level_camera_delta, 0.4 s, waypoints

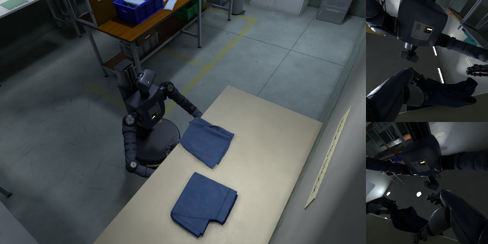R -141 1500 977, 62 -57 54, -77 -29 57, 94, tips 15 -7 125, 21 102 126, 4 101 126, -13 101 122, -28 99 105. L -23 1449 1130, -33 -54 -77, 76 34 -56, 0, tips 17 -45 122, 21 -61 126, 4 -59 125, -13 -54 122, -28 -56 109. Base. Camera 2147, -5 77 64, 100 7 0

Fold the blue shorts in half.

R519494509497499500502t501498499i500502499m500503500r500503500l499504498 L500500500499500498500t502478489i499519493m501507497r500501500l500499500 B499500500
